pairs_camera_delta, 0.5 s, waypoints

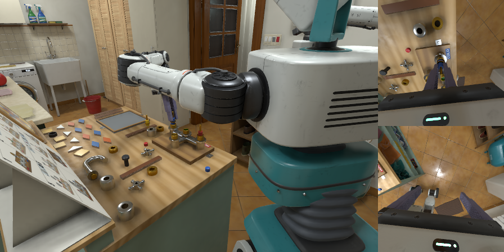R 460 -168 862, 2 91 42, 98 -10 16, 128. L -73 -39 968, 19 95 25, 71 -31 63, 17. Base. Camera 481, -2 -91 -42

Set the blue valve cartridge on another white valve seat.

R: position x=+0 y=+0 z=+0 | L: position x=+0 y=+5 z=+3 rotation rx=-2.1 ry=+1.2 rz=-2.4 grip=-7 | base forward=+0 left=+0 turn_left=+0.0
